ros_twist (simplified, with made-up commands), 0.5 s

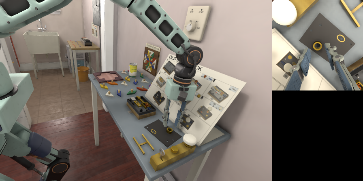R 637 -122 57, 0 -1 -100, -96 29 0, 38. Base. Camera 308 -491 429, 34 82 -46, 94 -34 9

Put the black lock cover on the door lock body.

twist: {linear: {x: -0.001, y: -0.005, z: -0.057}, angular: {x: 0.02, y: 0.01, z: 0.00}}
gripper: {position: 0.038}
cmd_vel: {linear: {x: 0.000, y: 0.000}, angular: {z: 0.000}}
